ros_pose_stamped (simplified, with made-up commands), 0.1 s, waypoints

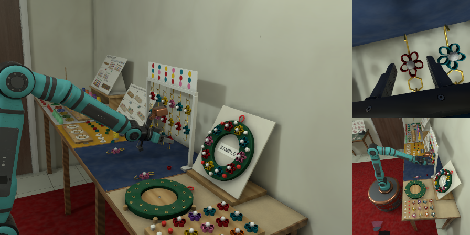R 858 60 88, 94 0 -34, 0 100 -1, 56. Base. Camera 91 -1139 601, 54 80 -26, 84 -54 6
pose: {position: {x: 0.8581, y: 0.0605, z: 0.0876}, orientation: {x: -0.004, y: 0.820, z: -0.004, w: 0.573}}
gripper: {position: 0.0557}
base: {forward: 0.0000, left: 0.0000, turn_left: 0.000}

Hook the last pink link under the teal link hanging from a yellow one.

pose: {position: {x: 0.7959, y: 0.0751, z: 0.0896}, orientation: {x: -0.013, y: 0.876, z: 0.049, w: 0.479}}
base: {forward: 0.0010, left: -0.0001, turn_left: 0.000}
